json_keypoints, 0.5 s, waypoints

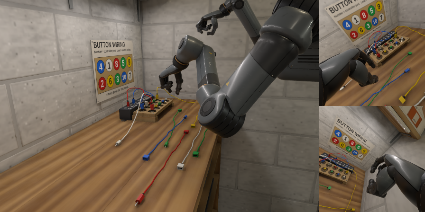R 511 -345 1268, 27 0 -96, 96 1 27, 8, tips 17 29 108, 25 64 109, 6 44 75, -13 40 67. L 520 6 1029, 1 -23 -97, -100 3 -2, 13, tips 17 -26 124, 25 -66 125, 6 -44 75, -13 -40 67. Base. Camera 73 851 1226, 50 -82 -27, -86 -52 -2
{"right": {"points": [479.5, -345.3, 1383.3, 497.9, -344.9, 1263.9, 525.0, -344.7, 1271.4], "thumb": [17.0, 29.1, 107.5], "index": [25.5, 63.8, 108.7], "middle": [5.6, 43.6, 75.0], "ring": [-13.1, 40.3, 66.6]}, "left": {"points": [518.7, 33.9, 1146.0, 503.2, 6.4, 1029.1, 536.0, 5.3, 1029.6], "thumb": [17.2, -25.9, 123.9], "index": [25.3, -66.3, 125.0], "middle": [5.6, -44.2, 74.6], "ring": [-13.1, -40.4, 66.8]}, "base": [0.0, 0.0, 0.000]}

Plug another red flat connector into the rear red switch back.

{"right": {"points": [479.1, -345.0, 1383.4, 497.4, -344.8, 1263.9, 525.1, -344.6, 1271.6], "thumb": [17.5, 28.4, 107.8], "index": [25.4, 63.8, 108.8], "middle": [5.6, 44.0, 75.4], "ring": [-13.3, 40.2, 66.7]}, "left": {"points": [434.0, 134.4, 1047.1, 429.8, 51.0, 959.3, 461.0, 61.4, 954.3], "thumb": [17.1, -25.9, 123.9], "index": [25.1, -66.3, 125.0], "middle": [5.6, -44.4, 74.0], "ring": [-13.3, -40.4, 66.3]}}
